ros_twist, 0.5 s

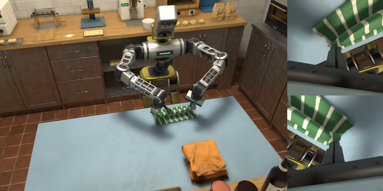R 468 -136 885, -37 0 -93, 71 -64 -28, 2. L 446 102 883, -37 0 -93, -60 -76 24, 2. Base. Camera 1590 -397 1932, -78 12 -62, 18 98 -2

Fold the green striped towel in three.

right_twist: {linear: {x: 0.041, y: 0.003, z: -0.046}, angular: {x: 0.00, y: 0.13, z: 0.00}}
right_gripper: {position: 0.000}
left_twist: {linear: {x: 0.036, y: 0.003, z: -0.043}, angular: {x: 0.00, y: 0.11, z: 0.00}}
left_gripper: {position: 0.003}
cmd_vel: {linear: {x: 0.000, y: 0.000}, angular: {z: 0.000}}
